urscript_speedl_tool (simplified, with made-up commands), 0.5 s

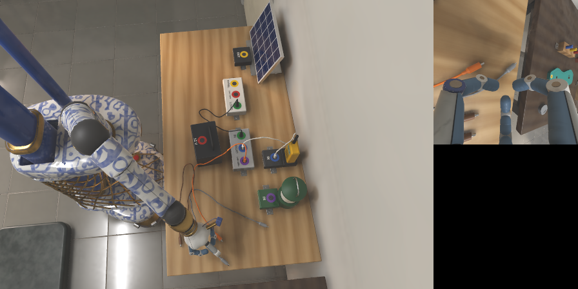R -40 1174 83, 45 81 -37, -24 -29 -93, 25, tips 0 -20 132, 18 10 132, -18 10 132. Base. Camera 2034, -2 93 38, 100 2 0

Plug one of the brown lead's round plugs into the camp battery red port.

speedl(in_tool([-0.046, -0.017, -0.095, -0.12, -0.10, 0.40]), a=5)
rq_move(210)
set_thumb([0.000, 0.000, 0.000])
set_index([0.000, 0.000, 0.000])
set_middle([0.000, 0.000, 0.000])
set_base([0.000, 0.000, 0.000])
